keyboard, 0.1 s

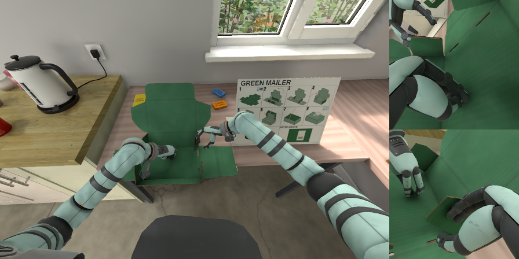R 31 520 336, -39 85 -35, -72 -5 69, 27, tips 13 23 103, 17 61 105, 4 64 105. L -108 572 305, 2 98 20, -89 11 -43, 0, tips 11 -38 100, 20 -36 103, 3 -41 105. Base. Head 4 46. Camera 1406, -1 78 63, 100 1 0

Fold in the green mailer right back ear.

R> a9 f3 w3 i3 q2 l2 x17 thumb -1 -8 2 index 0 4 1 middle 0 1 1
